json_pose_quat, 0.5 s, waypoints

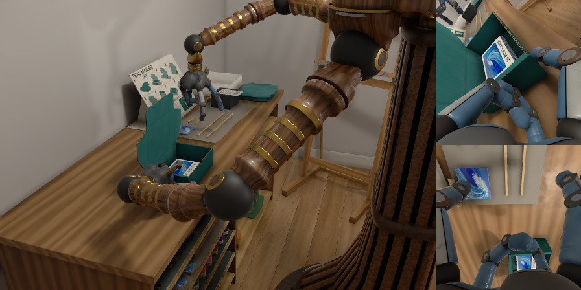R 735 -291 143, 0 0 -100, -66 76 1, 151, tips 0 -96 179, 113 0 178, 0 75 179, 26 0 113. L 644 127 45, -2 -92 -40, -100 1 1, 154, tips 0 67 181, -28 0 107, 0 -107 176, 16 0 138. Base. Camera 46 1281 803, 32 -84 -43, -94 -35 0
{"right": {"position": [0.735, -0.291, 0.143], "rotation": [0.000, 0.350, -0.937, -0.003], "gripper": 0.151, "thumb": [0.000, -0.096, 0.179], "index": [0.113, 0.000, 0.178], "middle": [0.000, 0.075, 0.179], "ring": [0.026, 0.000, 0.113]}, "left": {"position": [0.644, 0.127, 0.045], "rotation": [0.393, 0.590, -0.594, 0.380], "gripper": 0.154, "thumb": [0.000, 0.067, 0.181], "index": [-0.028, 0.000, 0.107], "middle": [0.000, -0.107, 0.176], "ring": [0.016, 0.000, 0.138]}, "base": [0.000, 0.000, 0.000]}

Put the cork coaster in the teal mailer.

{"right": {"position": [0.778, -0.318, 0.145], "rotation": [-0.002, 0.515, -0.857, -0.002], "index": [0.113, 0.000, 0.177], "ring": [0.025, 0.000, 0.114]}, "left": {"position": [0.644, 0.126, 0.045], "rotation": [0.391, 0.590, -0.595, 0.381], "gripper": 0.140, "thumb": [0.000, 0.055, 0.179], "index": [-0.026, 0.000, 0.114], "middle": [0.000, -0.089, 0.181], "ring": [0.023, 0.000, 0.125]}}
